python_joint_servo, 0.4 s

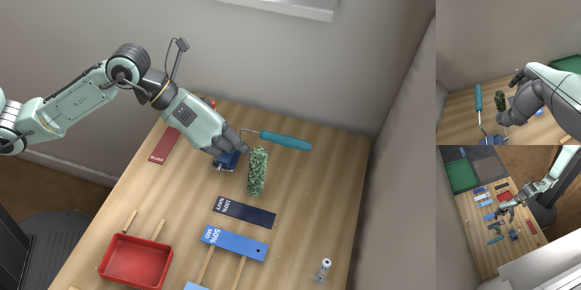R joints 3 8 118 -16 -77 68, 670 -56 208, 55 28 -79, 47 -88 2, 51, tips 20 10 148, 20 107 150, 8 52 89, -13 48 80. Torso joints 689. Base. Camera 611 -632 859, 3 64 -76, 100 -6 -1
arm.servo_j([0.048, 0.143, 2.055, -0.286, -1.338, 1.189])
arm.gripper.move(0.051)
arm.move_thumb(0.020, 0.010, 0.148)
arm.move_index(0.020, 0.107, 0.150)
arm.move_middle(0.008, 0.052, 0.089)
arm.move_ring(-0.013, 0.048, 0.080)
torso.move(0.689)
base.move(0.000, 0.000, 0.000)

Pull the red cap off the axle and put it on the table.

arm.servo_j([-0.009, 0.199, 2.134, -0.281, -1.584, 0.911])
arm.gripper.move(0.030)
arm.move_thumb(0.022, 0.023, 0.129)
arm.move_index(0.022, 0.090, 0.131)
arm.move_middle(0.008, 0.052, 0.090)
arm.move_ring(-0.013, 0.048, 0.079)
